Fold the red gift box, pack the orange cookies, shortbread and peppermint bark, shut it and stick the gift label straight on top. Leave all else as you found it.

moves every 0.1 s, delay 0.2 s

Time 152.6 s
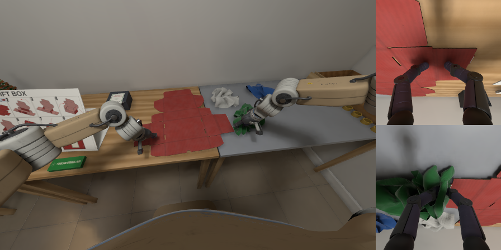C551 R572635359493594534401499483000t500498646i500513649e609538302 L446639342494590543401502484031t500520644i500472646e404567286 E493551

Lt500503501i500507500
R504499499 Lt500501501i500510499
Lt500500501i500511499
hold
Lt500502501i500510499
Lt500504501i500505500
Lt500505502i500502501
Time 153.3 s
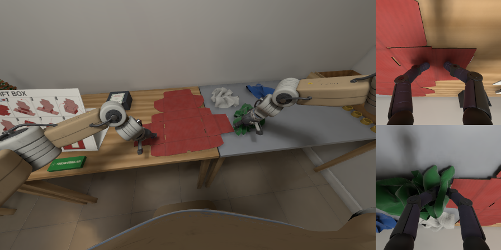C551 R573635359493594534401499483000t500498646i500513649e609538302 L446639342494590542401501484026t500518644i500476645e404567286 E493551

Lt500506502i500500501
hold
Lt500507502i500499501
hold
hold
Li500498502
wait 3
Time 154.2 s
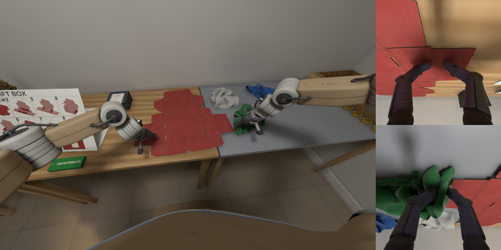C551 R573635358493594534401499483000t500498646i500513649e609537302 L446639342494590542401501484026t500519643i500477645e404567286 E493551

hold
Lt500507503
hold
hold
hold
Lt500507502
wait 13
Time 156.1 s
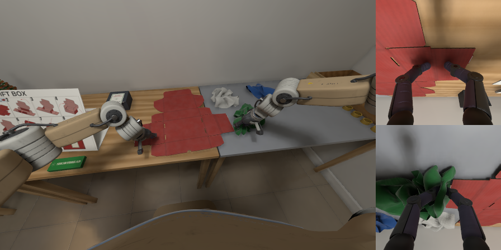C551 R573635359493594534401499483000t500498646i500513649e609538302 L446639342494590542401501484026t500520644i500476645e404567286 E493551

hold
hold
hold
hold
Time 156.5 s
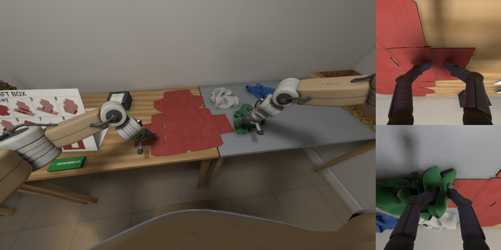C551 R574635358494594533401500484000t500497646i500512649e608538302 L445639342494590542401501484027t500520644i500477645e403567286 E493551

hold
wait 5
L494505497
L491503496
L487502496
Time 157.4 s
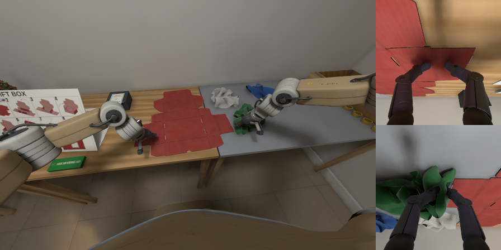C551 R573635358494594534401500484000t500497646i500512649e608537302 L445639342494590542401501484027t500520644i500477645e403567286 E493551

L484503496t500503501i500502500
L481503496t500498500i500509499
L480503495t500495499i500514497
L481503495t500493498i500517496
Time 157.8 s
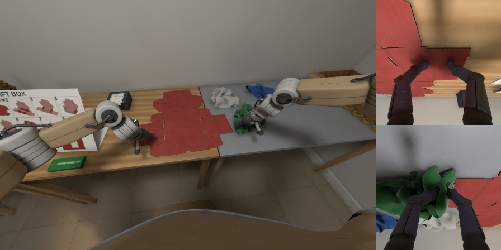C551 R573635358494594533401500484000t500497646i500512649e608537302 L442639341494590542401501484036t500524645i500471646e400567285 E493551

L484502496t500497500i500510498
L490501497t500503501i500501500
Lt500507503i500495502
Lt500514504i500488503
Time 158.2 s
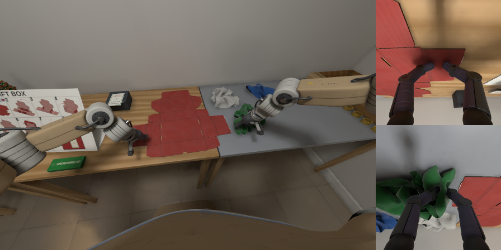C551 R574635358494594533401500484000t500497646i500512649e609537302 L436639340493591542401500484013t500515642i500486643e396566282 E493551

Lt500515504i500487503
Lt500515504i500487503
Lt500513503i500489502
Lt500511502i500491502
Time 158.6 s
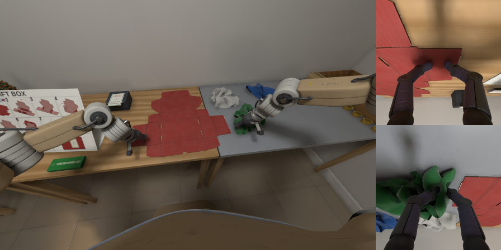C551 R574635358494594534401500484000t500497646i500512649e609537302 L435639340493591542401500484026t500521645i500479645e395566282 E493551

Lt500510502
hold
hold
hold
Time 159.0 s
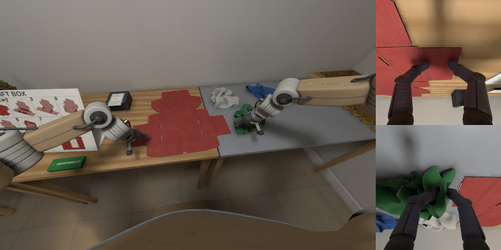C551 R574635358494594534401500484000t500497646i500512649e609537302 L435639340493590542401500484039t500529646i500473646e395566282 E493551

Lt500506502
Rt500514491i500470484 Lt500505502i500495502
Rt500501496i500485492 Li500496502
Rt500485499i500504497 Lt500504501
Rt500481500i500512498 L498504498i500497501
Rt500480501i500515499
Rt500489501i500511501 Lt500503501i500497501
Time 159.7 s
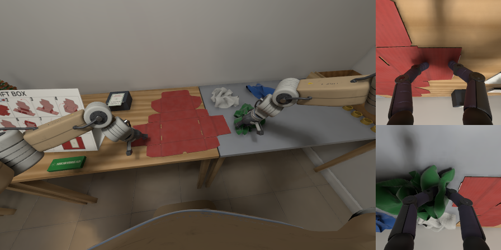C551 R574635358494594534401500484004t500490645i500510646e609537302 L435639340493590542401500484040t500529647i500472647e395566282 E493551

Rt500497500i500504500 Li500498501
Rt500501500 Lt500502500
R499489499502500500500t500498500i500503500 L498498498501500500500
R499473499504500500500 L498489499503500500500i500499500e497492502
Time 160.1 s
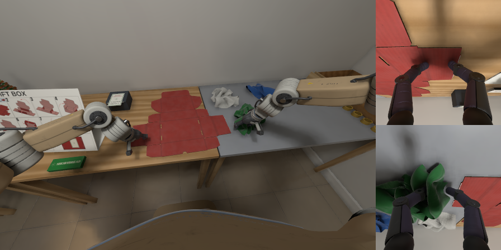C551 R574635358494594534401500484031t500475646i500523646e609537302 L435639340493590542401500484039t500528647i500472647e395566282 E493551

R493463505507500501500 L497482506505500501500t500499500e497488504
R482463515509500501500 L496482519507500501500t500497499i500502499e500489504
R470475526510500501500 L494490530508500501500i500503499
R460489535510500502500 L492496536508500501500t500498499
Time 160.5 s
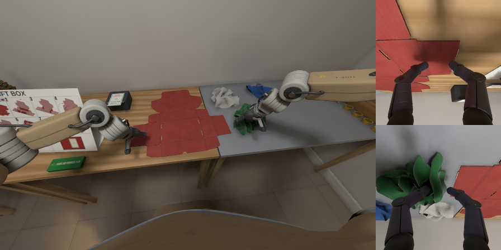C551 R572625360493591540401500484036t500473646i500526646e612533299 L434634342492588546401500484042t500530647i500471647e394563282 E493551

R457501538509500502500 L491500537508500501500t500499500
R456504540509500502500e456513521 L492500536508500501500
R460510536509500501500e456517518 L493500533507500501500
R466520531510501501500e460525513 L494500529507501501500
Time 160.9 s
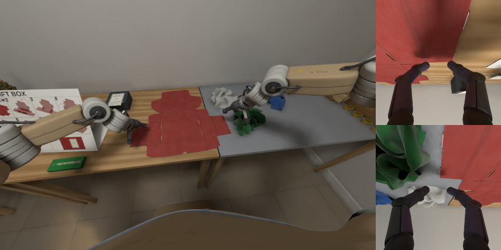C551 R556622375491585551401500484036t500473646i500526646e601534306 L431634357491583555401500484037t500527646i500474646e395562283 E493551

R474526523509501501500e466529508 L495499525506501501500
R482526516507500501500 L496498520505500501500
R489519510505500501500 L497498514504500501500
R496510504 L499499506
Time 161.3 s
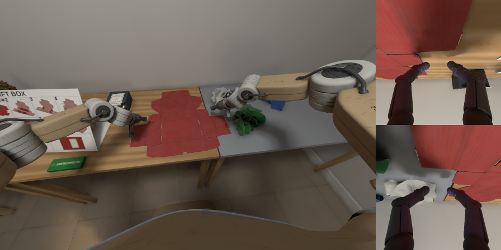C551 R544630387491579560401500484036t500473646i500526646e586542311 L429634369490578561401500484036t500527646i500474646e399562285 E493551

hold
hold
hold
hold
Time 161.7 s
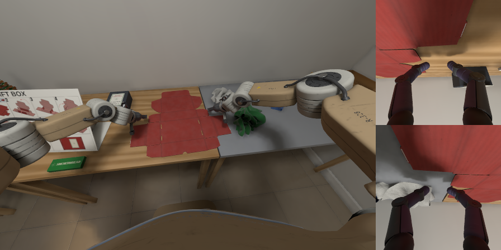C551 R542634390490577563401500485036t500473646i500526646e581548312 L428634372490577563401500484036t500527646i500474646e400562286 E493551

hold
hold
R501499499
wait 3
R499509496 L500509496
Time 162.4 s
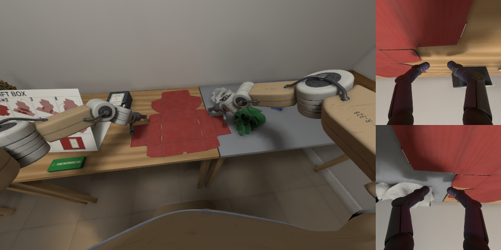C551 R542634390490577563401500485036t500473646i500526646e581548312 L428634372490577563401500484036t500527646i500474646e400562286 E493551

R499519491 L501519492
R498516476 L502516478
R499505462 L503506463
R499500452501501500500e519495497 L502500454500501499500
